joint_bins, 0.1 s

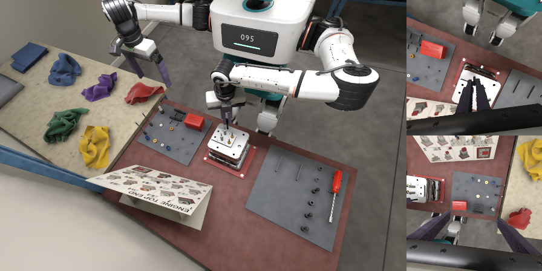R joints 114 59 -81 108 -68 114 -125, 383 -285 359, 0 0 -100, 0 -100 0, 128. L joints 107 17 -97 108 105 -83 119, 365 15 214, 0 0 -100, -50 87 0, 9. Torso joints 380. Base. Camera 724 209 866, -35 -34 -88, -47 87 -15

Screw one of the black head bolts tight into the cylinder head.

128 128 128 128 128 128 128 255 127 128 127 129 127 129 128 1 128 128 128 128
